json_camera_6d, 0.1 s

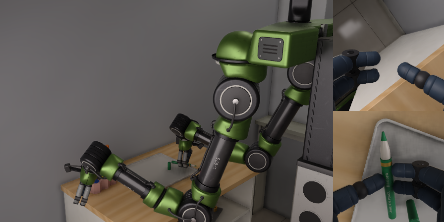R 87 248 1707, 0 94 33, -38 31 -87, 7, tips 0 -12 129, 12 12 130, -12 12 130. L -298 304 1298, -35 86 37, -4 -41 91, 19, tips 0 19 130, 12 -18 131, -12 -17 131. Base. Camera 781, 1 -95 -31
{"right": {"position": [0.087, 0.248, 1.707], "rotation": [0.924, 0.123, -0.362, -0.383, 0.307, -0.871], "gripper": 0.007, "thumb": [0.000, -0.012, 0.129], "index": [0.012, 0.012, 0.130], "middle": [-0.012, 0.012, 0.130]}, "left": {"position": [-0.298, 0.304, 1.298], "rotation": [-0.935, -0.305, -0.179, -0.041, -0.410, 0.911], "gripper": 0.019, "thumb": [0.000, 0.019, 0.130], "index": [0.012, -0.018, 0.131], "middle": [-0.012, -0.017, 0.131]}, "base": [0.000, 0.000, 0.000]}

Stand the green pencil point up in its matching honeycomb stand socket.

{"right": {"position": [0.081, 0.216, 1.695], "rotation": [0.918, 0.178, -0.353, -0.391, 0.278, -0.877], "gripper": 0.000, "thumb": [0.000, -0.010, 0.128], "index": [0.012, 0.009, 0.129], "middle": [-0.012, 0.009, 0.129]}, "left": {"position": [-0.298, 0.304, 1.298], "rotation": [-0.935, -0.305, -0.179, -0.041, -0.410, 0.911], "gripper": 0.019, "thumb": [0.000, 0.019, 0.130], "index": [0.012, -0.017, 0.131], "middle": [-0.012, -0.018, 0.130]}, "base": [0.000, 0.000, 0.000]}
